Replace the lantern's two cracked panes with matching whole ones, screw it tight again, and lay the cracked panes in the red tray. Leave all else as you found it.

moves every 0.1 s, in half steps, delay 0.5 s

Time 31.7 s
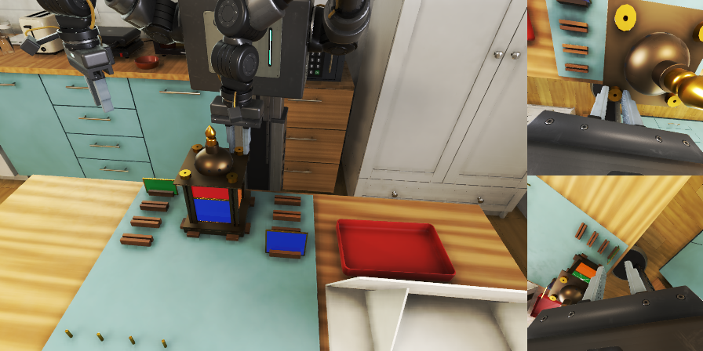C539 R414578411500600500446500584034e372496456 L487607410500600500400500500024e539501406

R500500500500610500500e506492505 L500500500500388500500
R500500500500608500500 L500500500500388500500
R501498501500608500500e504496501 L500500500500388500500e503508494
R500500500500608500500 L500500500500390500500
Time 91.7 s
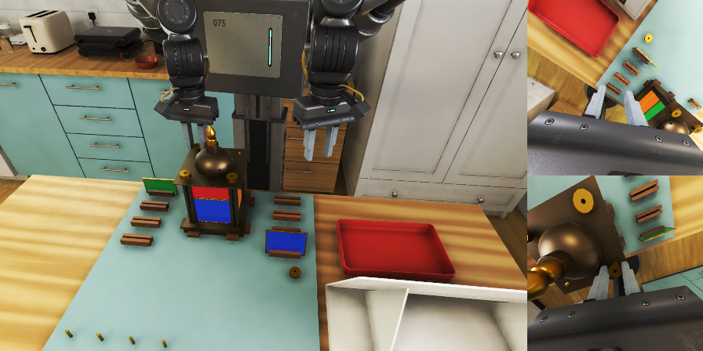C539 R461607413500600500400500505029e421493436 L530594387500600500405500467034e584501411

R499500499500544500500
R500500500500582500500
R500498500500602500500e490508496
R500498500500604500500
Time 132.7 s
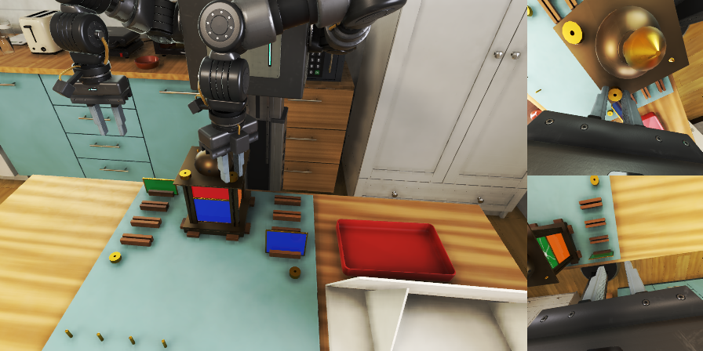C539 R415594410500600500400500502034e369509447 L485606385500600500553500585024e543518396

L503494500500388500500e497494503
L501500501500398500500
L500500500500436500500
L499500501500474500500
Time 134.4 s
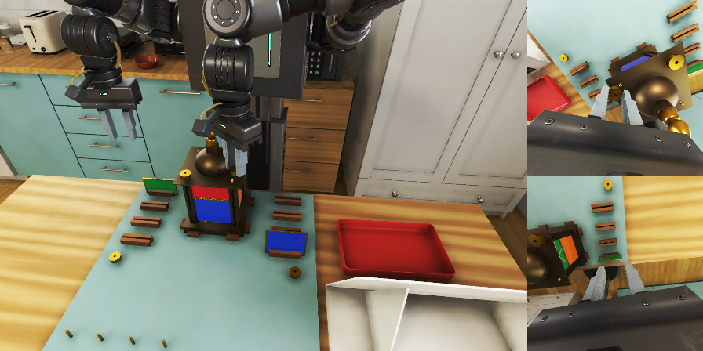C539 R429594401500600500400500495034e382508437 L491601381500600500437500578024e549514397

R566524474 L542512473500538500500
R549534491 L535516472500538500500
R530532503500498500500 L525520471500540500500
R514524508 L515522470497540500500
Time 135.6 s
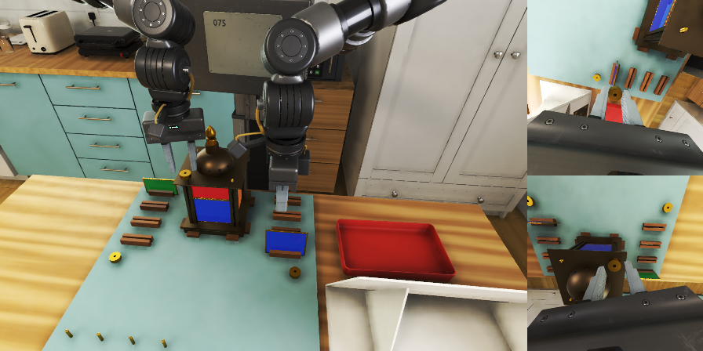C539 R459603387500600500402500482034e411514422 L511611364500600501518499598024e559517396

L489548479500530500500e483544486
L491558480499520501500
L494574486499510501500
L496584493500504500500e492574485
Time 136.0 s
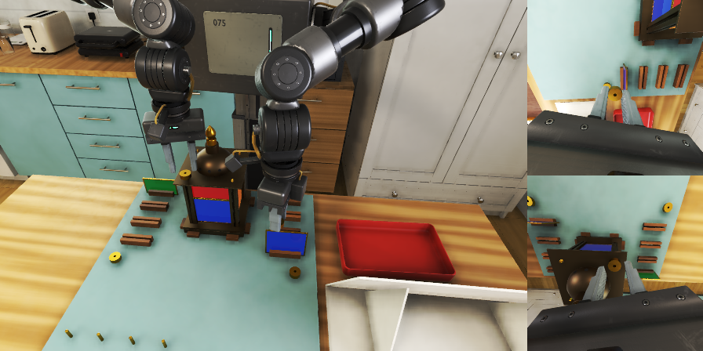C539 R459603387500600500402500482034e411515422 L508618358500600500543500590024e554524393

L499580499e495570487
L500566500e496550493
L500546500
L500528500499500501515
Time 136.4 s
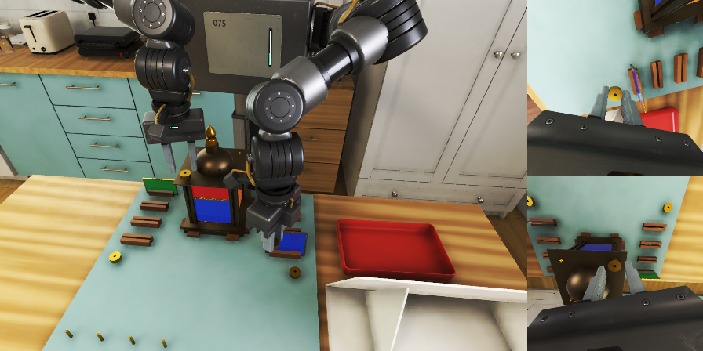C539 R459603387500600500402500482034e411514422 L506629354500600500559500580024e550534390

L500512500499500501510
L501502501
hold
hold
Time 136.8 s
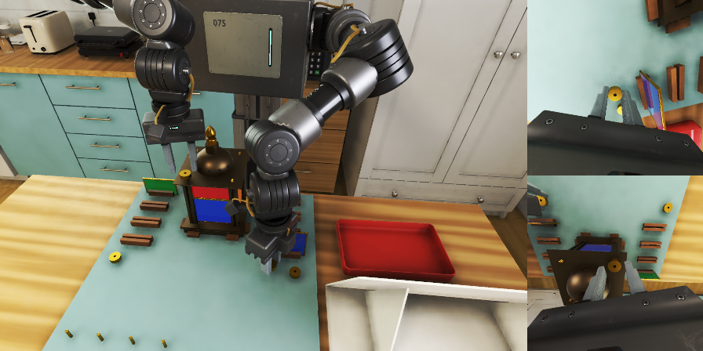C539 R459603387500600501402500482034e411515423 L506645353500600501560500580024e548546388

hold
hold
hold
R501508501
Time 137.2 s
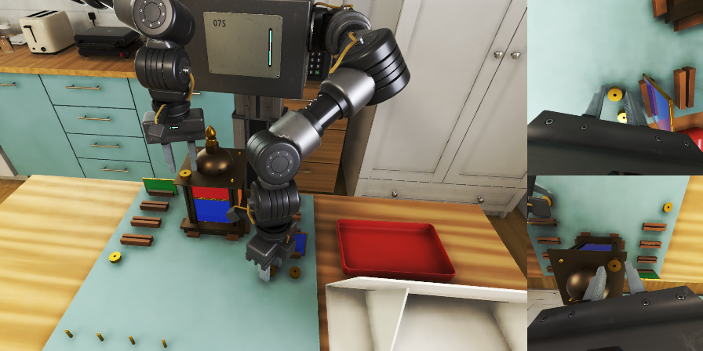C539 R459603387500600500402500482034e411515423 L506647353499600500560500580034e549547388

R501518501
R501522501
R500520500
R500512500
hold
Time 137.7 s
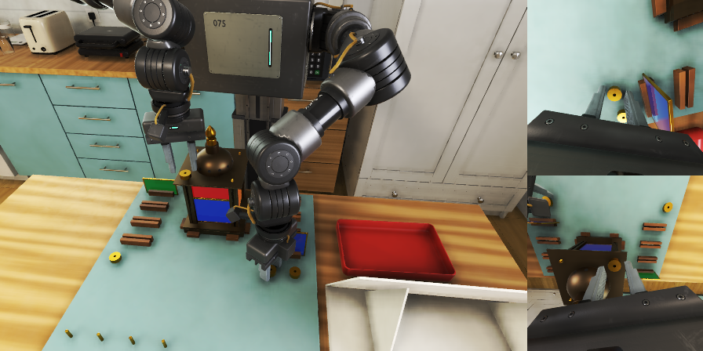C539 R459603387500600500402500482034e411515422 L506647353499600500560500580034e549547388

hold
R500498500500500500481
hold
R500500500
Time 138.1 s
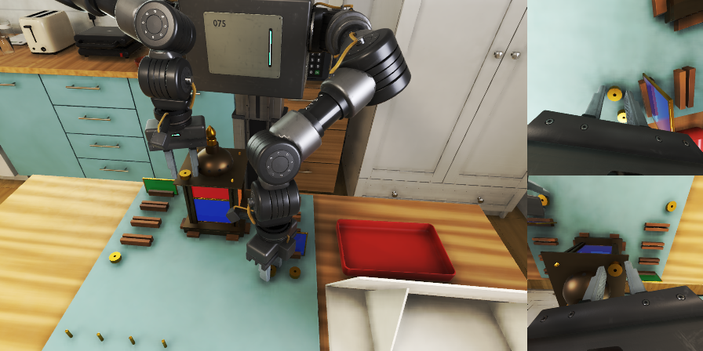C539 R459607387500600500402500482034e411518421 L506647353499600500560500580034e549547388

hold
hold
hold
R500500500500456500500 L500484500
R500500500500410500500e509478508 L500466500
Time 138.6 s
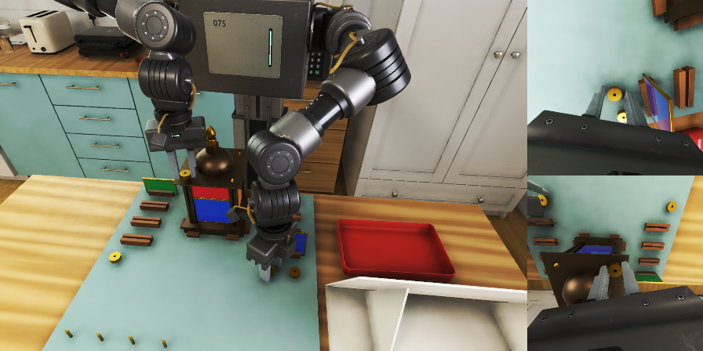C539 R459607387500600500402500482023e411517421 L506647353499600500560500580034e549547388

R499500501499390499490 L500442500
R499500501499388499500 L500424503
R499500501500388500500e514474511 L502408504
R499500501499388501500 L506400511501498499505
R499500501499388501500 L516402524501490499500
R499500501499388501500e520478511 L525410537501482499500
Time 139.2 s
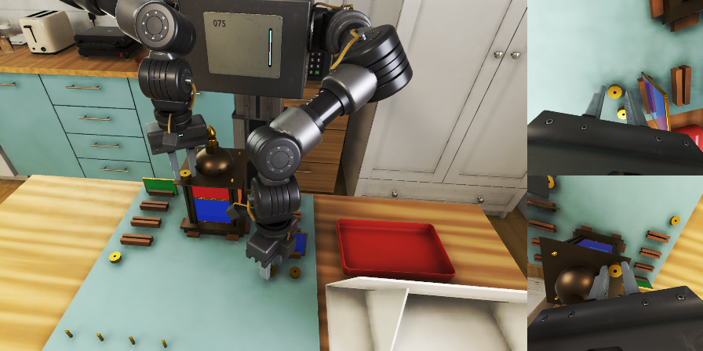C539 R459607387500600500423500437022e413514422 L506641353499600500560501580034e550543388

R500500500499388501500 L535420550500474500500
R500500500499388501500 L543428560500472500500e569446526
R499500499500388500500e509490505 L547432564501470499500e567446531
R499500499500388500500e503498500 L546432565503470500504e562438539
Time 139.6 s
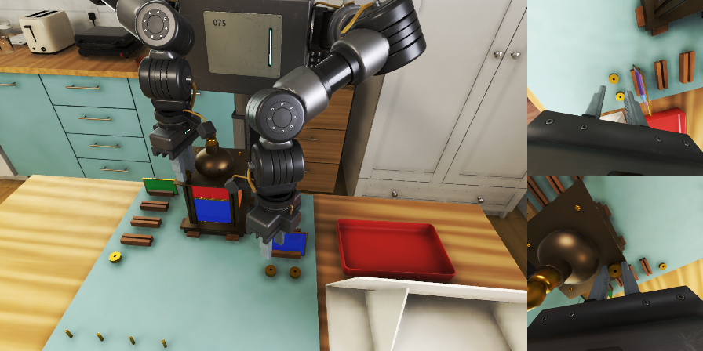C539 R459607387500600500483500401022e415510424 L507623355500600500559500581034e554529391

R499500499500390500500e499502499 L546434565503470500500e561442543
R499500499500388500500e500500500 L546434565501470499500e558442546
R499500499500388500500e500500500 L543438562501470499500e555450546
R500500500500388500500e501498501 L538444555503474500503e547454547
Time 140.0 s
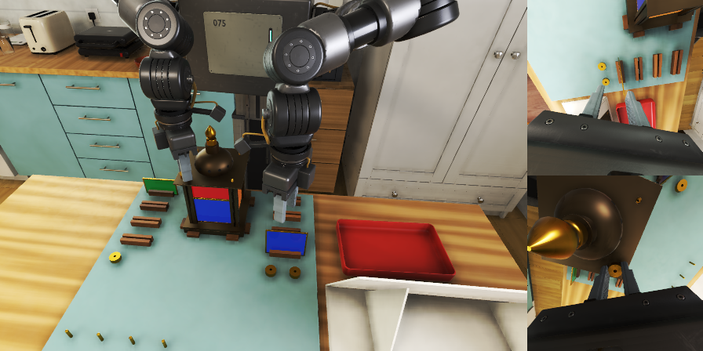C539 R459607387500600500560500420022e418506426 L515607366500600499544501590039e568518396

R500500500500388500500e499502499 L531456543503480500500e537466540
R501500499500386500500 L522470532501486499500e526478528
R501500499500388500500e499500499 L512484517501492499500e513490512
R501500499500388500500 Le504496504
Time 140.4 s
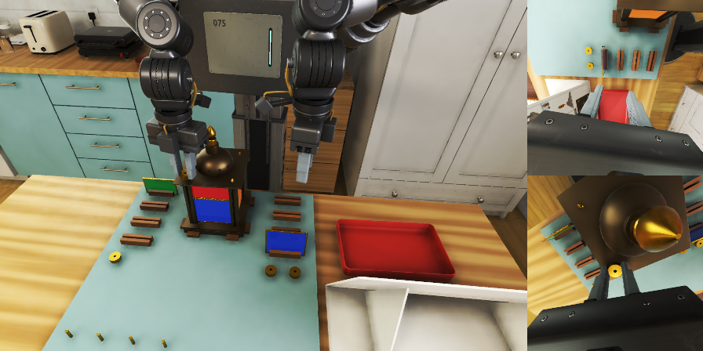C539 R459607387500600500599500488022e418506426 L524593379500600499523501597043e581506406

R501500499500388500500e497502500
R501500499500390500500
R501500499500388500500e496504499
R503500500500386500500
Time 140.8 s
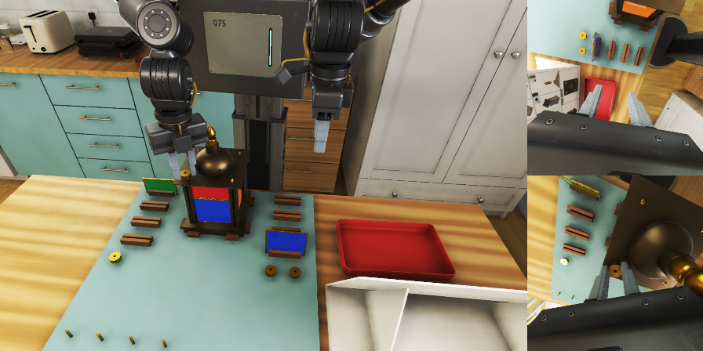C539 R459607387500600500570500571022e419506426 L530584388500600499510501600046e587501412

R501500501500386500500e499500499
R501500501500388500500
R501500501500388500500
R501500501500396500515
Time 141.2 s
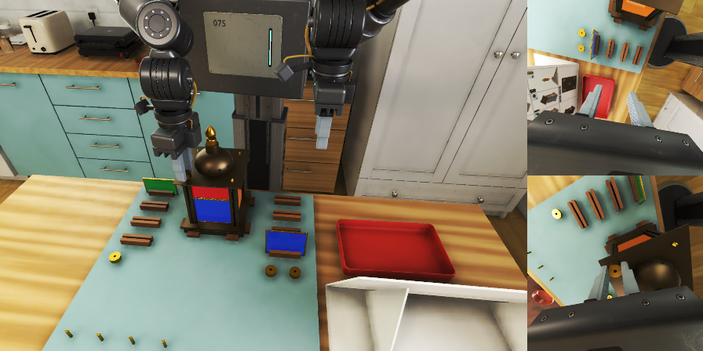C539 R459607387500600500497500600022e419506426 L530584388500600500510500600046e586501412

R501500501500434500510
R501500501500472500500
hold
R497500500500508500500
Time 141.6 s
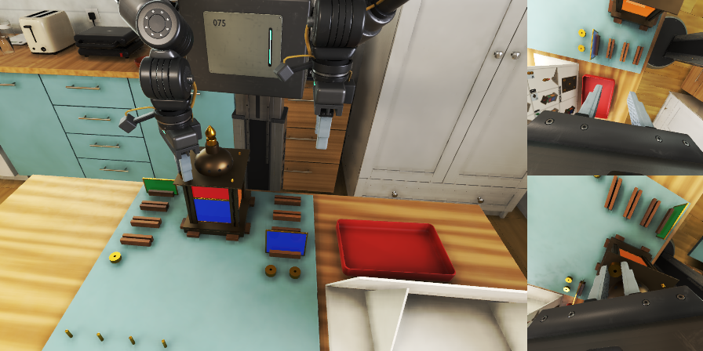C539 R459607387500600500432500573022e420504427 L530584387500600500510500600046e586501412

R499500501500548500500
R500500500500588500500
R500500500500610500500
R500500500500612500500
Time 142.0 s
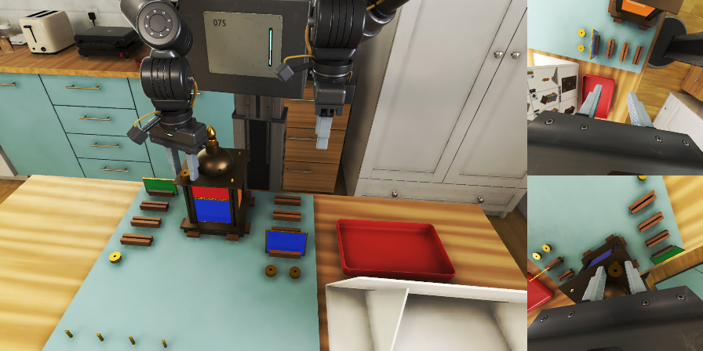C539 R459607387500600500409500540032e422503428 L531584388500600500510500600046e586501412

R500500500500614500500
R500500500500614500500
R500500500500614500500
R500500500500612500500e487518493
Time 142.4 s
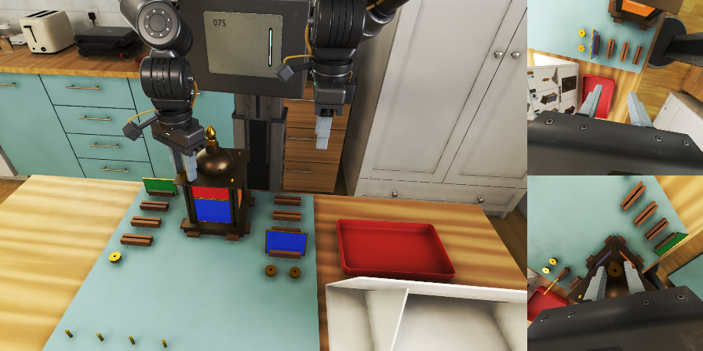C539 R459607387500600500433500574032e419506426 L531584388500600500510500600046e586501412

R500500500500614500500
R500500500500614500500
R500500500500614500500
R499500501500614500500
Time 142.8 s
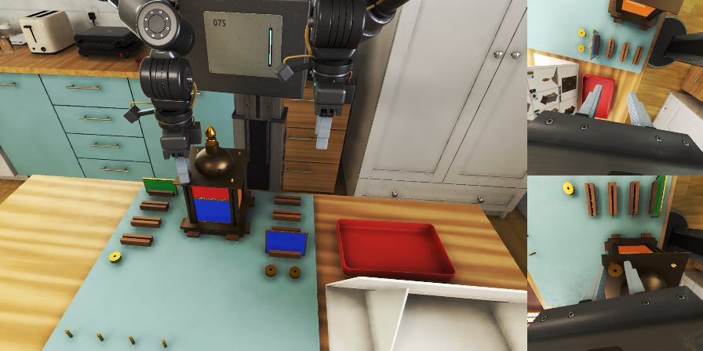C539 R459607387500600500509500600032e415511424 L531584387500600500510500600046e586501412

R500500500500614500500
R501500501500612500500e496516493
R500500500500612500500e500504497
R500498500500612500500e501500499
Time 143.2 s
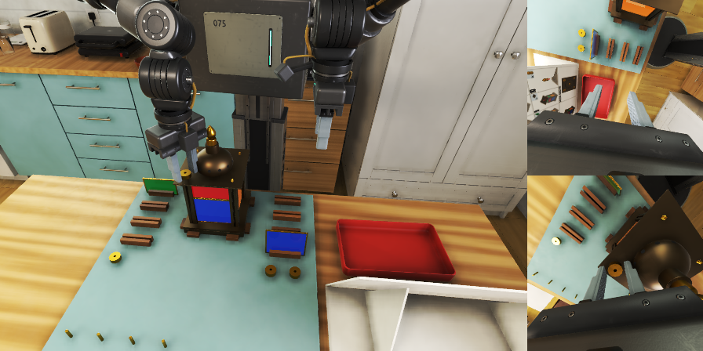C539 R459607387500600500579500561032e412515422 L531584388500600500510500600046e586501412

R499500501500614500500e504496501
R499500501500614500500e503498500
R500500500500614500500e501504499
R500500500500614500500e503500500
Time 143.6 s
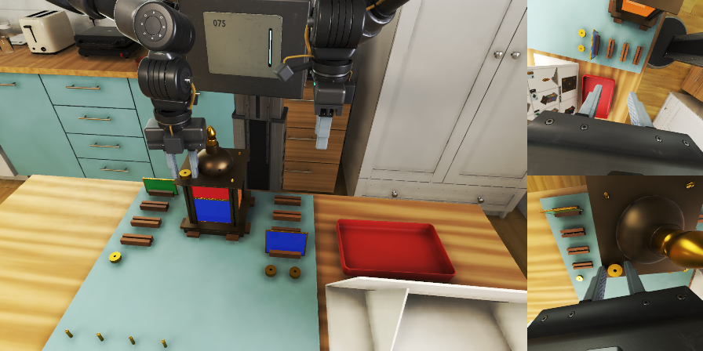C539 R459607387500600500599500483032e410519421 L530584387500600500510500600046e586501412

R500500500500612500500
R501498501500614500500e503498500
R500500503500616500500e501500499
R499500501500614500500e503492503
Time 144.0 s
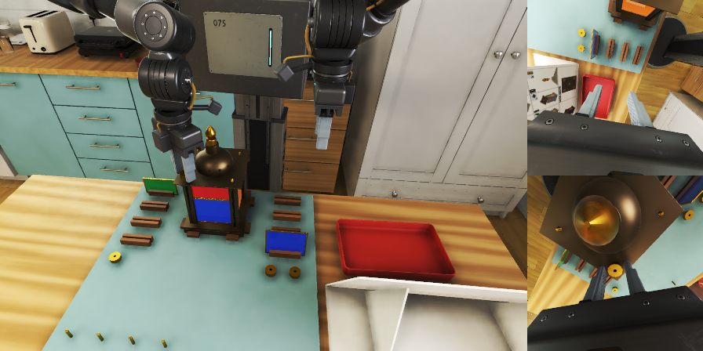C539 R459607387500600500555500416032e410519421 L531584387500600500510500600046e586501412

R500500500501614499500
R500498500500612500500e499506499
R500500500500612500500e500498500
R500500500500606500500
